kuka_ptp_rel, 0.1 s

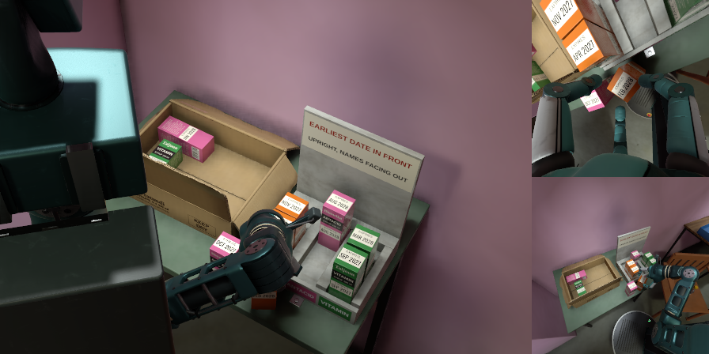R joints 99 -3 125 62 -102 121, 182 -288 931, 33 -8 -94, -91 22 -34, 61, tips 0 -39 152, 34 20 153, -33 19 152. Torso joints 722. Camera -524 -100 2002, 63 -17 -76, -22 -98 3

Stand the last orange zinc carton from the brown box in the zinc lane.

PTP_REL {A1 0.05, A2 -0.08, A3 0.02, A4 0.01, A5 -0.01, A6 -0.08}
GRIP(61.5)
